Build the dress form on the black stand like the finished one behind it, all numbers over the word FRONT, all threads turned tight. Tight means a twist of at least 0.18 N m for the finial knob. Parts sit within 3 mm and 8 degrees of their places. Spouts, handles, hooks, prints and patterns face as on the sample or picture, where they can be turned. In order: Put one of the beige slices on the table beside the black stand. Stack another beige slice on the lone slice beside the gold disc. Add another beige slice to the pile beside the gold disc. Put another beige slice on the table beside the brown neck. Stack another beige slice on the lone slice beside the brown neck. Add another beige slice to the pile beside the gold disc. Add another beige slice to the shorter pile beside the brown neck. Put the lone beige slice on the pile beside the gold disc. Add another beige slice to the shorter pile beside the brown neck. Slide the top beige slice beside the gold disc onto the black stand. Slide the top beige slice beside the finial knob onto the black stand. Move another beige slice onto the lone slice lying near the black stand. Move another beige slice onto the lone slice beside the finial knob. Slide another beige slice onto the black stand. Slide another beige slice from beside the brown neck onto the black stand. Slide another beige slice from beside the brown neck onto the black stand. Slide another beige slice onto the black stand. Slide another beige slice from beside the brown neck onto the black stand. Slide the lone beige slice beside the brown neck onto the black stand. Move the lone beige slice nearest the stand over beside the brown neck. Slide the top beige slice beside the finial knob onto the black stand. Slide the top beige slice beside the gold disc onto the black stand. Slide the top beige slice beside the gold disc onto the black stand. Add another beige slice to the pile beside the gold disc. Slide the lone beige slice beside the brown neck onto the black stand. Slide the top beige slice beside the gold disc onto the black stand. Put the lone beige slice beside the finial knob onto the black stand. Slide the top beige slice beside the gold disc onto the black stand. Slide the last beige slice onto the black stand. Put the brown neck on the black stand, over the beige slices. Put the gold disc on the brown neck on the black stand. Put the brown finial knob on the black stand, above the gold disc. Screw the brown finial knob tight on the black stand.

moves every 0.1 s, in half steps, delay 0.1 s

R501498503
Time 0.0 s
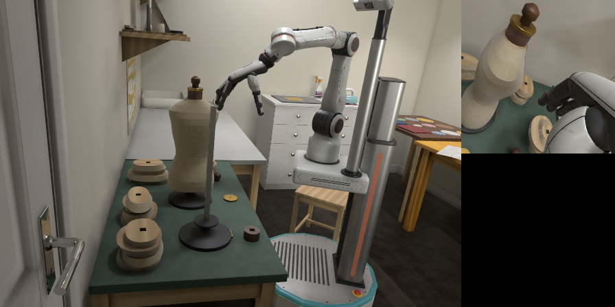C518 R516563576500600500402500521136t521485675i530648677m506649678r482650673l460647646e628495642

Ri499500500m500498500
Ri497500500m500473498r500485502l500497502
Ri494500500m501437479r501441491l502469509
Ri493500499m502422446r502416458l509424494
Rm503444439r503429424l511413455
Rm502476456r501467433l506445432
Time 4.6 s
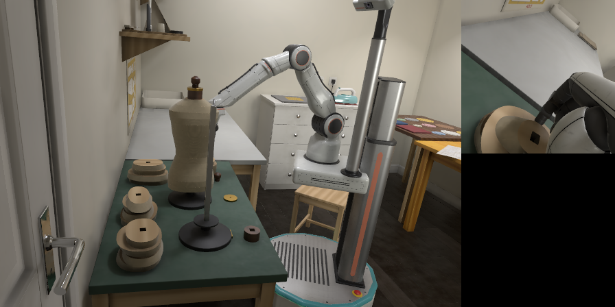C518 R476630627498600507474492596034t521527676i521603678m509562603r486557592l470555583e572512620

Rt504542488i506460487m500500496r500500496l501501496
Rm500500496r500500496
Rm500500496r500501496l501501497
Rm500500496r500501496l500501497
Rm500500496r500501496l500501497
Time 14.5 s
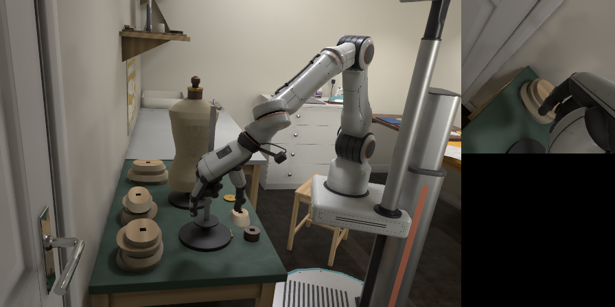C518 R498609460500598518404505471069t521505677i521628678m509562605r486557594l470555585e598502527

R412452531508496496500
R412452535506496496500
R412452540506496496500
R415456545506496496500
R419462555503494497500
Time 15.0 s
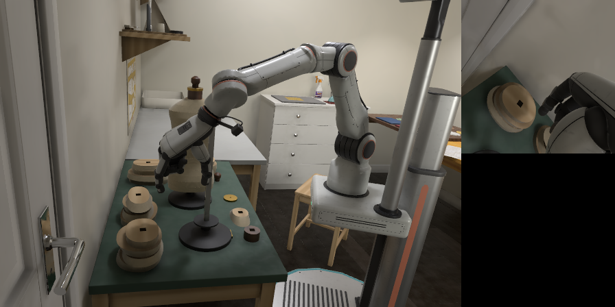C518 R474596469505597526406513469069t521505677i521628678m509562605r486557594l470555585e584509525

R422472565500494500500
R429488576499494504500
R436504581498492506500
R444522581497492507500
R448538577499492508500
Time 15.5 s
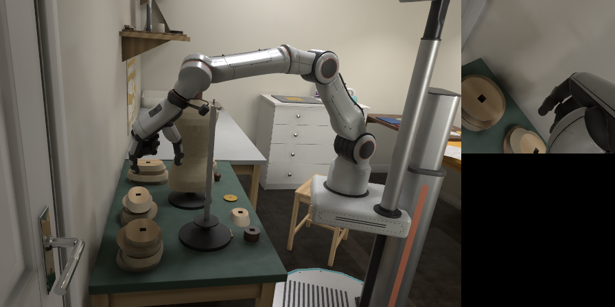C518 R453592486504596527408514463069t521505677i521628678m509562605r486557594l470555585e573515529

R452558570500494511500
R455568562501494513500
R461576558503494514500
R464578551503494514500
R473570537502496511500
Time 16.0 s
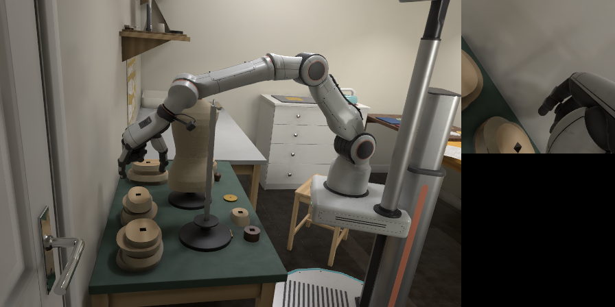C518 R439607505495596527410507458069t521505677i521628678m509562605r486557594l470555585e566518535

R485560522502496507500
R494542511
R500528504500500504500
R502510501
hold
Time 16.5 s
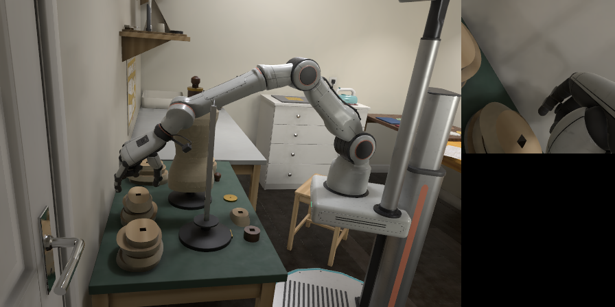C518 R434621510490595528411504455069t521505677i521628678m509562605r486557594l470555585e562522536

R502498501
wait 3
R504496501
hold
R504496501
hold
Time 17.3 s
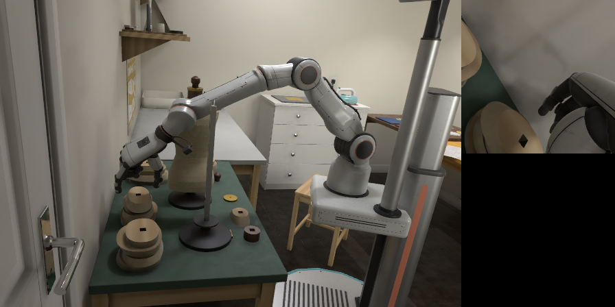C518 R434622511488595529410502455069t521505677i521628678m509562605r486557594l470555585e562521536

hold
R502510501
R502522501501500498500
R502528501
R500524500
R502516501
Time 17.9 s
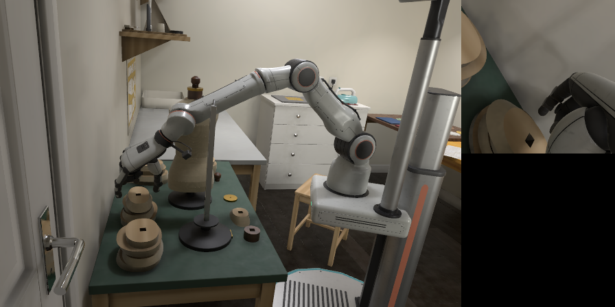C518 R434627510489595529410503456069t521505677i521628678m509562605r486557594l470555585e561523536

R502508501
R496502499
R491500496
R487498495
R488498493
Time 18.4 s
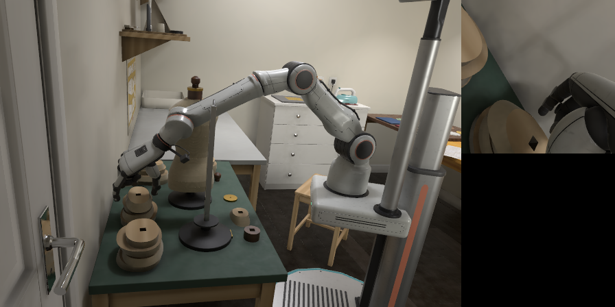C518 R432629510489595529411503456069t521505677i521628678m509562605r486557594l470555585e559525535

R488496493
R488496493
R491496496
hold
hold
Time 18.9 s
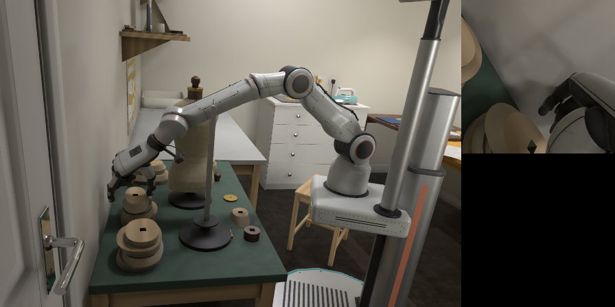C518 R429629508489595529411504456069t521504677i521628678m509562605r486557594l470555585e557529534

hold
R505506504504500489500t500505500i500496500
R509512505510500480500
R509512504509500482500t500501500i500500499
R507504503506500489500t501509500i501491500m500500498r500500498l500500499
R505500504502500494500t500501500i500499500m500500501r499500500l501500500
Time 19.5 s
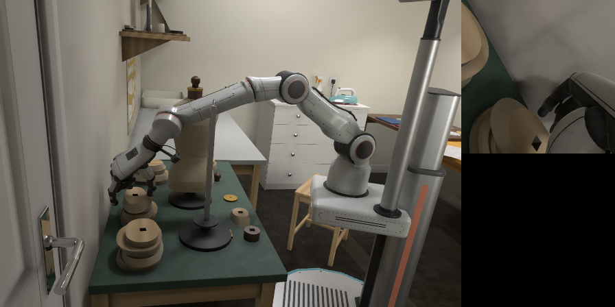C518 R430631509499594534411515456063t521508677i521624678m509562605r486557594l470555585e553533533

Rt500509500i500490500m500500499r500500498l500500499
Rt500497500i500504500m500500501r500500501l500500501
R502496501i500503500
hold
Rt500503500i500496500
